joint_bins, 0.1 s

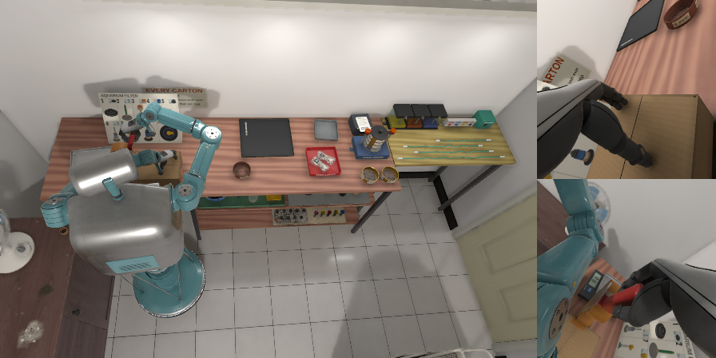R joints 91 30 -78 97 106 -58 -22, 443 5 339, 0 15 -99, 8 98 15, 17, tips 16 32 124, 24 64 126, 4 64 124. L joints 55 0 -77 88 25 -70 34, 425 -133 117, 8 6 -99, -69 73 -1, 91, tips 14 6 124, 21 -99 125, 4 -100 125. Torso joints 426. Base. Camera -605 -333 1734, 46 -17 -87, -19 -98 10

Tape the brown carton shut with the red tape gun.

126 135 131 132 131 128 124 4 128 128 128 128 128 128 128 128 128 128 128 128 128 128 128 128 237 128 128 128 128 128 128 128 128 128 128 128 128 128
